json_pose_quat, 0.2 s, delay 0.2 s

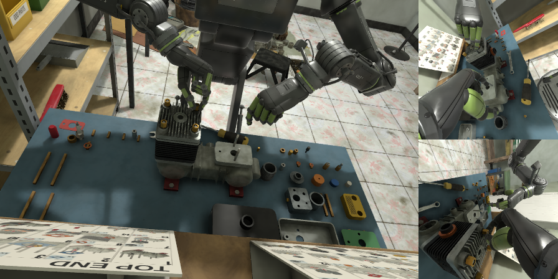R 397 -115 221, 63 14 -76, -22 97 -1, 0, tips 15 43 122, 16 61 124, 7 45 62, -10 43 56, -22 42 51. L 371 72 182, -1 0 -100, -31 95 0, 39, tips 15 -10 124, 15 -84 125, 7 -43 74, -10 -40 66, -21 -39 60. Base. Camera 891 -154 662, -66 13 -74, -1 98 18
{"right": {"position": [0.397, -0.115, 0.221], "rotation": [0.344, -0.108, 0.932, 0.035], "gripper": 0.000, "thumb": [0.015, 0.043, 0.122], "index": [0.016, 0.061, 0.124], "middle": [0.007, 0.045, 0.062], "ring": [-0.010, 0.043, 0.056], "little": [-0.022, 0.042, 0.051]}, "left": {"position": [0.371, 0.072, 0.182], "rotation": [0.003, 0.158, -0.987, -0.001], "gripper": 0.039, "thumb": [0.015, -0.010, 0.124], "index": [0.015, -0.084, 0.125], "middle": [0.007, -0.043, 0.074], "ring": [-0.010, -0.040, 0.066], "little": [-0.021, -0.039, 0.060]}, "base": [0.000, 0.000, 0.000]}

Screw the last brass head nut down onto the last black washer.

{"right": {"position": [0.390, -0.109, 0.223], "rotation": [0.343, -0.065, 0.937, 0.019], "thumb": [0.024, 0.088, 0.088], "index": [0.030, 0.007, 0.081], "ring": [-0.011, 0.042, 0.056], "little": [-0.021, 0.041, 0.052]}, "left": {"position": [0.370, 0.074, 0.182], "rotation": [0.002, 0.158, -0.987, 0.000], "thumb": [0.015, -0.009, 0.125], "ring": [-0.010, -0.040, 0.065]}, "base": [0.000, 0.000, 0.001]}
